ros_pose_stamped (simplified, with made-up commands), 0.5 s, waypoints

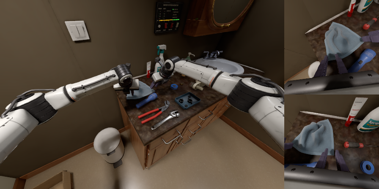R 717 -86 876, 43 25 -87, 49 -87 0, 31. L 634 87 876, 50 3 -87, 6 -100 0, 32. Base. Head 0 42. Camera 154 0 1300, 74 0 -67, 0 -100 0
right_pose: {position: {x: 0.7172, y: -0.0861, z: 0.8760}, orientation: {x: -0.934, y: -0.247, z: -0.249, w: 0.067}}
right_gripper: {position: 0.0312}
left_pose: {position: {x: 0.6335, y: 0.0873, z: 0.8764}, orientation: {x: -0.965, y: -0.030, z: -0.259, w: 0.009}}
left_gripper: {position: 0.0316}
base: {forward: 0.0000, left: 0.0000, turn_left: 0.000}
head: {pan: 0.002, tilt: 0.733}

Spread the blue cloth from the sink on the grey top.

right_pose: {position: {x: 0.7203, y: -0.0801, z: 0.8435}, orientation: {x: -0.935, y: -0.243, z: -0.249, w: 0.065}}
left_pose: {position: {x: 0.6421, y: 0.0898, z: 0.8429}, orientation: {x: -0.966, y: -0.031, z: -0.258, w: 0.005}}
